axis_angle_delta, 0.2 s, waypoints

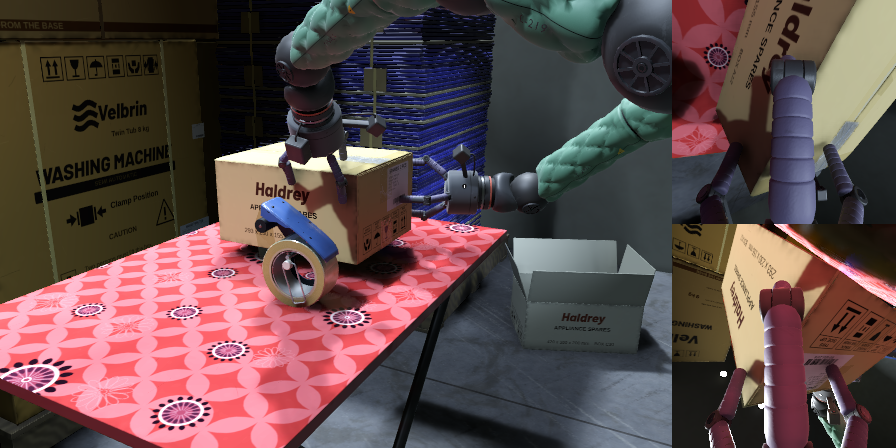R 827 4 111, 59 81 -1, -41 29 -86, 102. L 779 192 163, 41 -37 -83, 90 2 43, 102. Camera -102 693 392, 82 -49 -29, -51 -86 0

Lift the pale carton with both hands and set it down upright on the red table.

right position: -0.5 1.8 1.8; rotation: 0.11 -0.21 0.97 2.4
left position: 0.2 -1.5 1.2; rotation: -0.92 -0.18 -0.35 1.6
